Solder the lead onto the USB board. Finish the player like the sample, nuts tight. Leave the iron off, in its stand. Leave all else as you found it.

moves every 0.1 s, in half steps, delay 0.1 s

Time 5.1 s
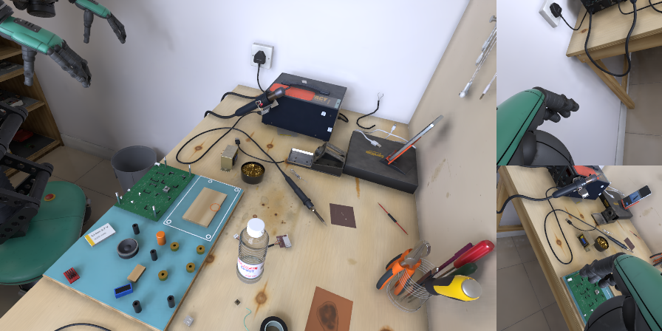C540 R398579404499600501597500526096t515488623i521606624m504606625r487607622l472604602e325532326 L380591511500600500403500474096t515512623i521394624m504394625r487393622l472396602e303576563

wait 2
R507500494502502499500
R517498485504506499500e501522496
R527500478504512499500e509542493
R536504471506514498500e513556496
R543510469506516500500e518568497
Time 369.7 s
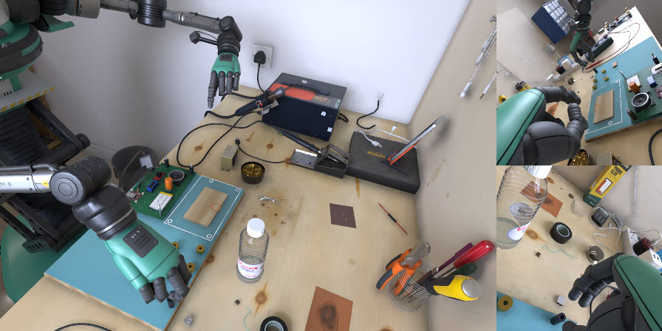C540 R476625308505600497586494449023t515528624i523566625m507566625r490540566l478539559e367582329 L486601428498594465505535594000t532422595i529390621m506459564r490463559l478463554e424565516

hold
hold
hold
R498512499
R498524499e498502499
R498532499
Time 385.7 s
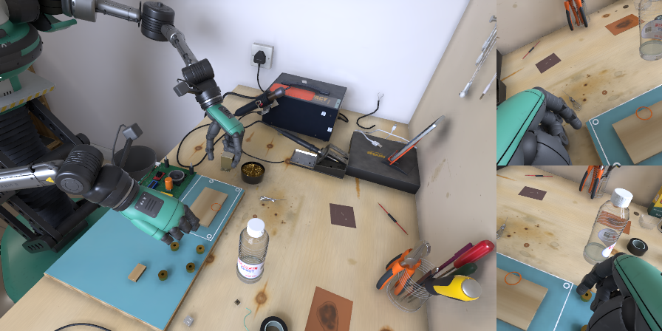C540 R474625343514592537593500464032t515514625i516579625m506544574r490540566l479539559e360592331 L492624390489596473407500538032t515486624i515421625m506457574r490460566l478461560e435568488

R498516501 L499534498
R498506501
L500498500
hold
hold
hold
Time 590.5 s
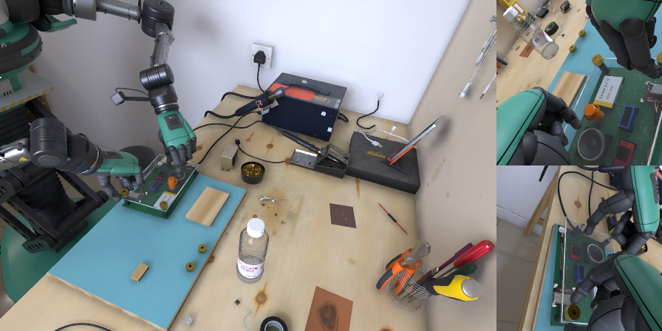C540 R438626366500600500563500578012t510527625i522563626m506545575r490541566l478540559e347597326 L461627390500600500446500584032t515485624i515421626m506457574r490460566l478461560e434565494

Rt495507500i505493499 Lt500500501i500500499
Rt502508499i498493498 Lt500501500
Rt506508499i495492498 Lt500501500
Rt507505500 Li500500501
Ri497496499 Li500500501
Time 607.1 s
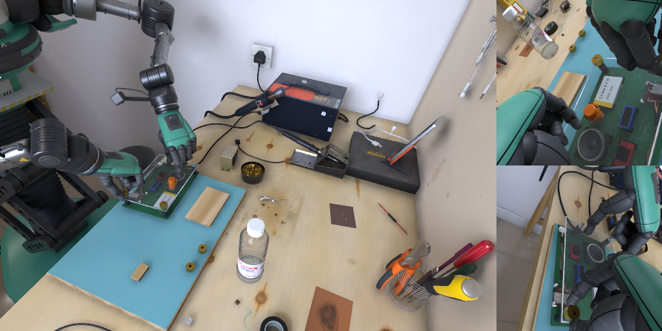C540 R438626366500600500563500578003t509533625i521558625m506545575r490541566l478540559e347597326 L461627390499600500446499584032t515485625i515421625m506457574r490460566l478461560e434566494

Rt508506498
Lt500501500
Rt503498500i499503500
Rt503495500i499505500
Rt501495500 Li500499500
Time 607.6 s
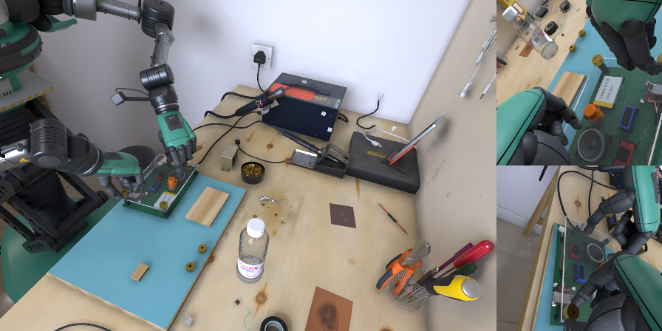C540 R438626365500600500563500578008t515530625i516561625m506545575r490541566l478540559e347597326 L461627390500600500446499584032t515486625i515421625m506457574r490460566l478461560e434566494

Rt495498500i505502500
Rt488502500i510498500
Rt486506500i513495500 Lt500500499
Rt490507500i508494500
Rt498507500i502493500
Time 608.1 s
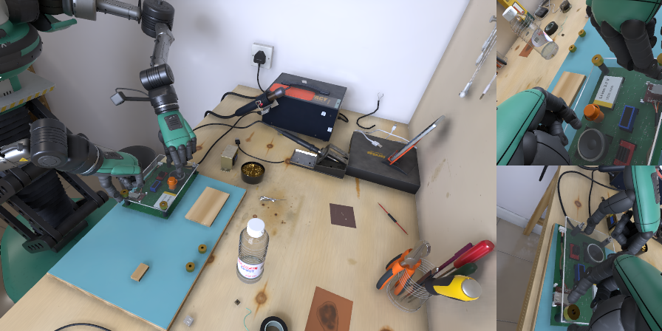C540 R438626366500600500563500578009t505529625i525561625m506545575r490541566l478540559e347597326 L461627390500600500446500584032t515486624i515421625m506457574r490460566l478461560e434566494

Rt504508500i497492499
Rt506508499i495492498 Lt500500501
Rt506504499i496495498
Rt506503499 Li500499501
Rt507502499i497496498
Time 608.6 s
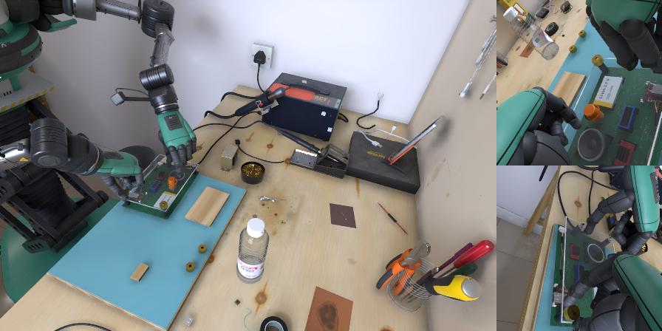C540 R438626366500600500563500578000t505536624i526555626m506545575r490541566l478540559e347597326 L461627390500600500446500584032t515486624i515421625m506457574r490460566l478461560e434566494

Rt507503499i495496498 L499516502
Rt508503499i495496498 Li500499500
Rt509503499i495496498 L499514504
Rt509504499i495495498
Rt509505499
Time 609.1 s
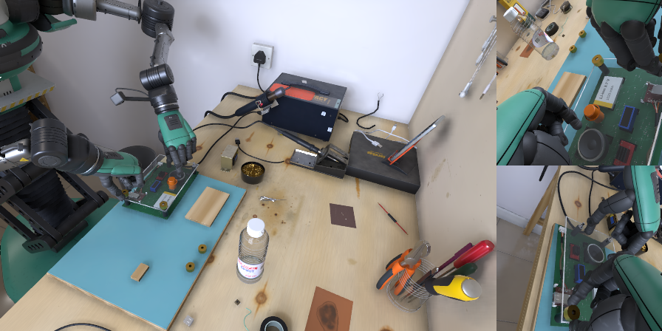C540 R438626366500600500563500578004t510533624i520559626m506545575r490541566l478540559e347597326 L461627390500600500446500584032t515485624i515421626m506457574r490460566l478461560e434566494

Rt507506498
Rt504498500i499501500
Rt503495500i499504500
Rt502495500i499505500
Rt497497500i503503500
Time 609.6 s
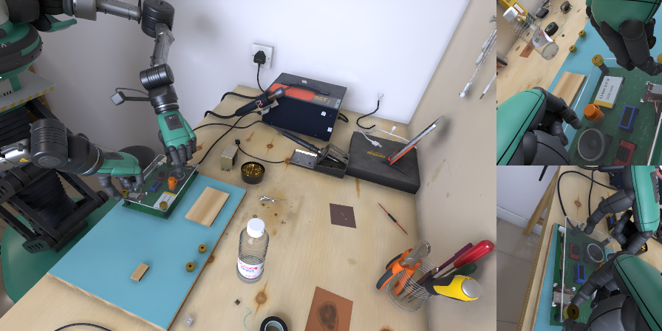C540 R438626365500600500563500578009t516529625i516561626m506545575r490541566l478540559e347597326 L461627390500600500446500584032t515486624i515421626m506457574r490460566l478461560e434566494

Rt490500500i508500500
Rt486505500i512496500
Rt488507500i511494500
Rt495507499i505493499
Rt502508499i499492498
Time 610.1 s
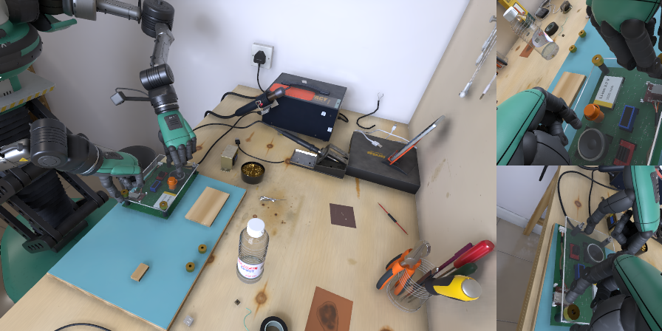C540 R438626366500600500563500578007t503530625i528560626m506545575r490541566l478540559e347597326 L461627390500600500446500584032t515485624i515421626m506457574r490460566l478461560e434566494

Rt506508499i495492498
Rt507505500
Ri496496499
Rt505502500i496496499
Rt506502499 Li500499499
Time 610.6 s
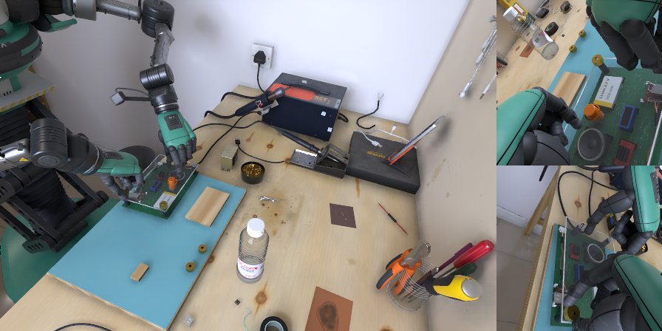C540 R438626366500600500563500578000t506536625i526555625m506545575r490541566l478540559e347597326 L461627390500600500446500584032t515485624i515421626m506457574r490460566l478461560e434566494

Rt507502499i495496498 Lt500501500
Rt508503499i495496498
Rt508504499i494496498 Li500501500
Rt508505498 L499514502i500501501
Rt507506498i497494498
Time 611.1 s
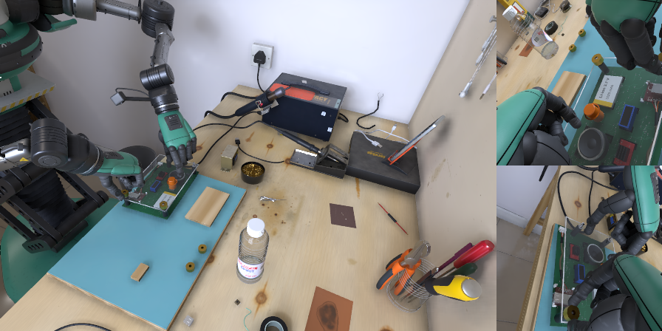C540 R438626366500600500563500578005t512532625i518559626m506545575r490541566l478540559e347597326 L461628390499600500446499584032t515485624i515420625m506457574r490460566l478461560e434566494

Rt504499500i498501500 L499514502
Rt503497500i499503500
Rt502495500i499505500
Rt499496500i501504500
Rt492499500i506502500 Lt499501501
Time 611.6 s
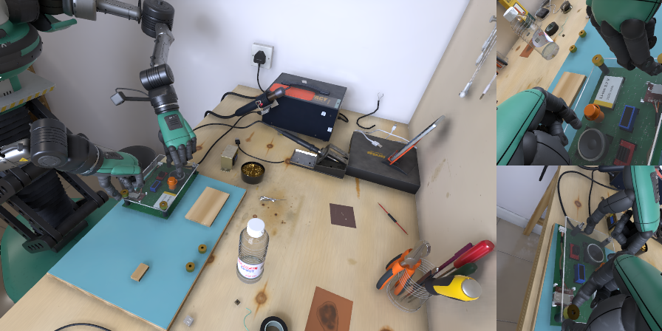C540 R438626365500600500563500578011t517528625i515562626m506545575r490541566l478540559e347597326 L461627390500600500446500584032t515486624i515421625m506457574r490460566l478461560e434566494

Rt487503500i511498500
Rt487506500i512494500
Rt492507499i507493499
Rt500508500i501493499
Rt505508499i496492498
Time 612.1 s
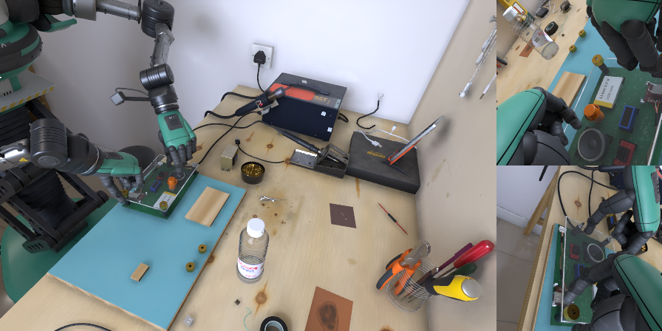C540 R438626365500600500563500577004t502533624i529557625m506545575r490541566l478540559e347597326 L461627390500600500446500584032t515485625i515421626m506457574r490460566l478461560e434566494

Rt506508499i495493498
Rt506503500 Lt500501500
Ri497496499
Rt507502499i497496498
Rt507502499i495496498
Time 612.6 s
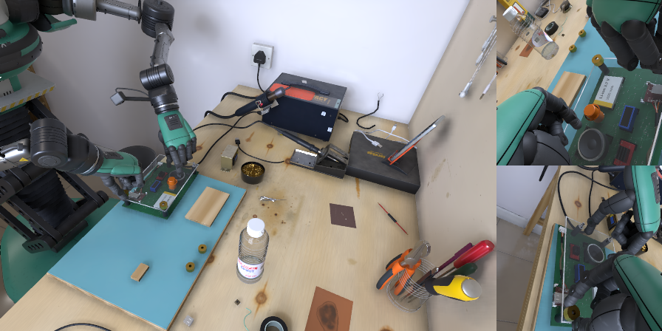C540 R438626366500600500563500578000t506536625i525556626m506545575r490541566l478540559e347597326 L461627390500600500446500584032t515485625i515421626m506457574r490460566l478461560e434566494

Rt508503499i495496498 Lt500501499
Rt509503499i495496498 Li500500499
Rt509505498i496495498
Rt509506498i497494498
Ri498494498
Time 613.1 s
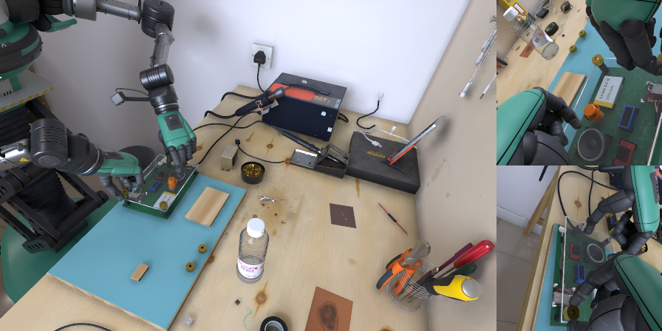C540 R439626365500600500563500578005t512532624i518559626m506545575r490541566l478540559e347597326 L461628390500600500446500584032t515486623i515420625m506457574r490460566l478461560e434566494

Rt503498500i498502500
Rt502495500i499505500 Lt500501501i500501501
Rt501495500
Rt496497500i504503500 Lt500500501
Rt490501500i510499500
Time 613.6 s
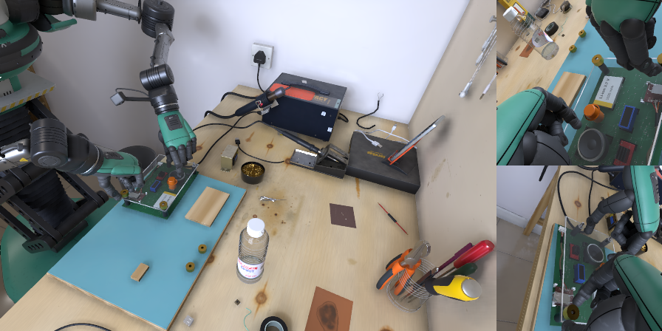C540 R438626366500600500563500578012t516527624i515563625m506545575r490541566l478540559e347597326 L461627390500600500446500584032t515486624i515421625m506457574r490460566l478461560e434566494

Rt486505500i512495500
Rt489507500i509493500
Rt496507500i503493500
Rt503508500i498493499
Rt506508499i495492498
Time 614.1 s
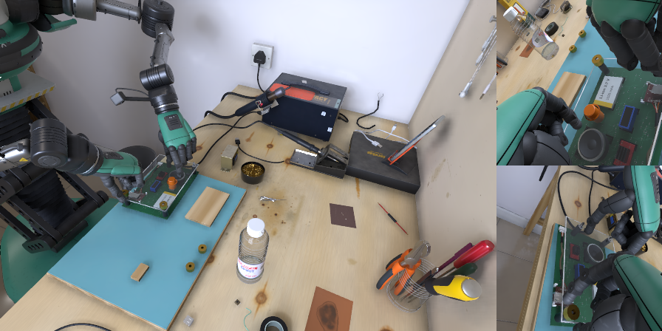C540 R438626366500600500563500578002t502534625i528556626m506545575r490541566l478540559e347597326 L461627390500600500446500584032t515486624i515421625m506457574r490460566l478461560e434566494

Rt507505499i496494498 Lt499500501
Ri497495498
Rt506502500i496496498
Rt507502500i495496498
Rt508502499i495496498
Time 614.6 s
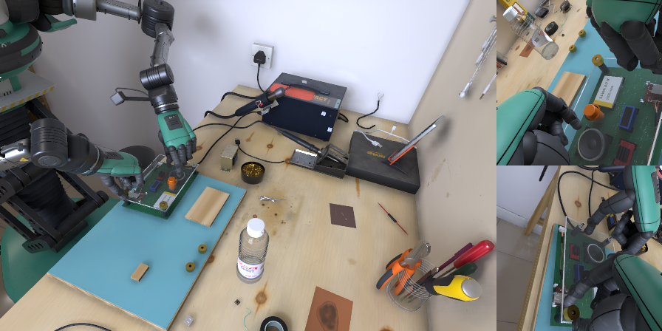C540 R438626366500600500563500578000t506536624i525557626m506545575r490541566l478540559e347597326 L461627390500600500446500584031t515485625i515421626m506457574r490460566l478461560e434566494

Rt509503499i495495498 Li500499500
Rt508504498i495495497 Lt500501500
Rt508505498
Ri498494498 Lt500501499
Rt503499500i498501500
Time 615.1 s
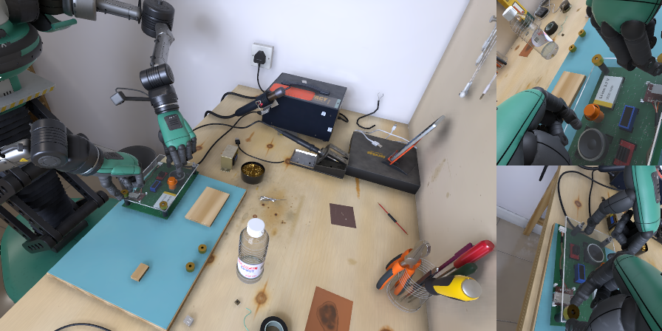C540 R438626365500600500563500578005t514532624i517559625m506545575r490541566l478540559e347597326 L461627390500600500446499584031t515485625i515421625m506457574r490460566l478461560e434566494

Rt503496500i499504500
Rt502495500i499505500
Rt498496500i502503500
Rt491499500i507501500
Rt487504500i512497500
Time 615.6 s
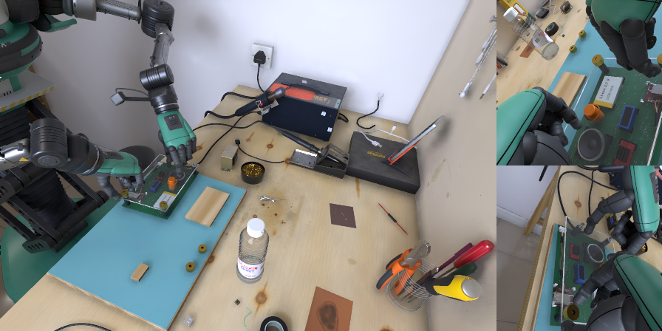C540 R438626366500600500563500578013t515527624i517564625m506545575r490541566l478540559e347597326 L461628390500600500446500584032t515486624i515421625m506457574r490460566l478461560e434566494

Rt487507500i511494500 Lt500500501
Rt493507500i506493500
Rt501507500i500493499
Rt506508499i496492498
Rt506507499i495493498
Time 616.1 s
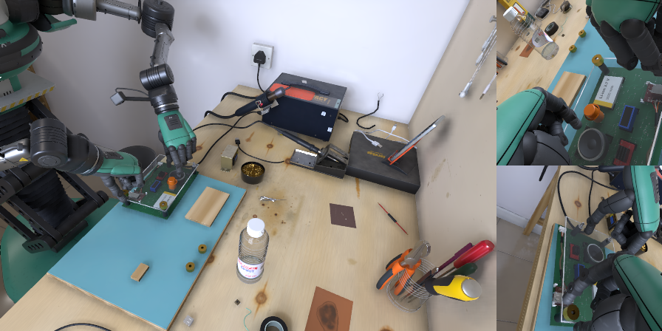C540 R438626366500600500563500578000t503535625i528555625m506545575r490541566l478540559e347597326 L461627390500600500446500584031t515485624i515421625m506457574r490460566l478461560e434566494

Rt505503500i496495499
Rt506502500i497496499
Ri496496498
Rt507502499i495497498 Lt500501500
Rt508503499i495496498
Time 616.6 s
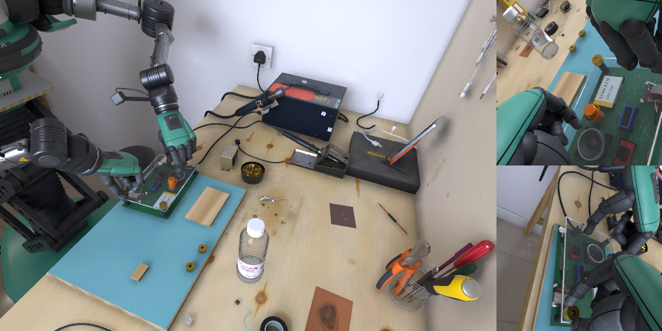C540 R438626366500600500563500578001t506535625i524556626m506545575r490541566l478540559e347597326 L461627390500600500446500584031t515485624i515421625m506457574r490460566l478461560e434566494

Rt509504498i495496498
Rt509505498i496495498
Rt508506498
Ri499494498
Rt503498500i499503500
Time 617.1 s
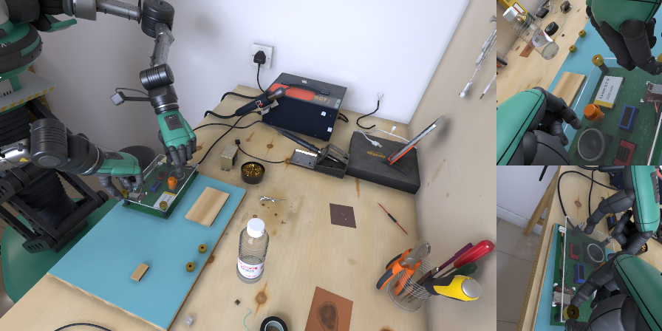C540 R438626365500600500563500578006t514531625i516559625m506545575r490541566l478540559e347597326 L461627390500600500446500584032t515486624i515421625m506457574r490460566l478461560e434566494

Rt503495500i499505500
Rt501495500 Li500498500
Rt494498500i504502500
Rt488502500i510498500
Rt486506500i513495500
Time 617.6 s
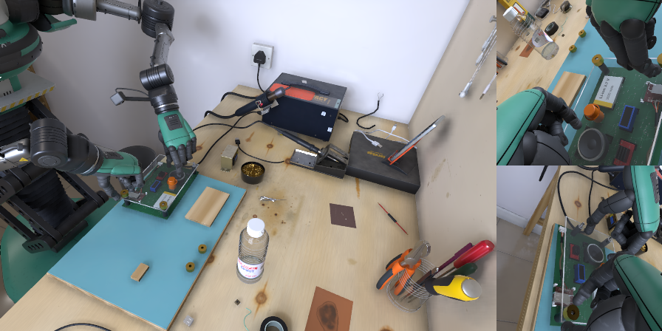C540 R438626366500600500563500578013t513527625i518563625m506545575r490541566l478540559e347597326 L461627390500600500446500584032t515485624i515421625m506457574r490460566l478461560e434566494

Rt491507500i509494500
Rt498507499i502493499
Rt504508499i497492498 Li499498500
Rt506508499i495492498
Rt506504500i496495499
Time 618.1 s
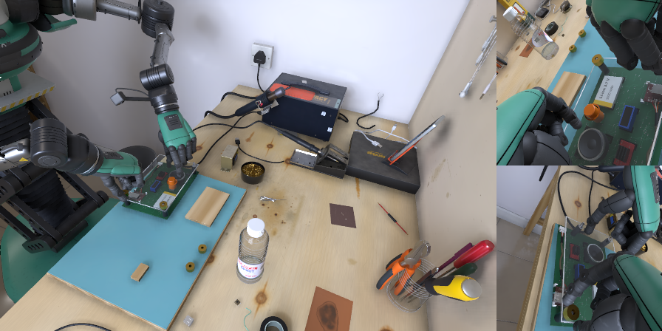C540 R438626366500600500563500578000t504536624i527555625m506545575r490541566l478540559e347597326 L461627390500600500446500584032t515485624i515420625m506457574r490460566l478461560e434566494

Rt506503500 Li500499500
Rt506503499i496496498 Lt500501501
Rt507502499i495496498
Rt508502499i495496498
Rt509503499i495496498 Li500501500
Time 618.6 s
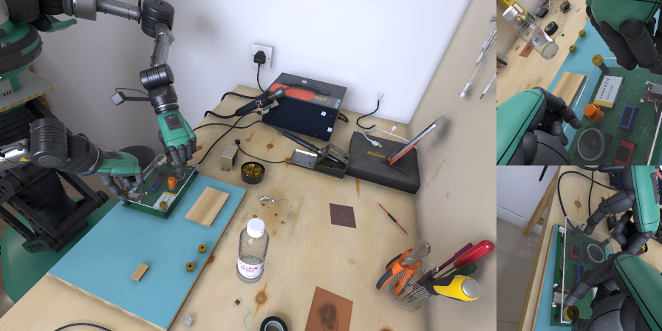C540 R438626366500600500563500578002t507534624i523557626m506545575r490541566l478540559e347597326 L461627390500600500446500584032t515485625i515419625m506457574r490460566l478461560e434566494

Rt509504499i495495498 Lt499502500
Rt508505499
Rt507506498
Rt504498500i499501500 Li501501500
Rt503495500i499504500
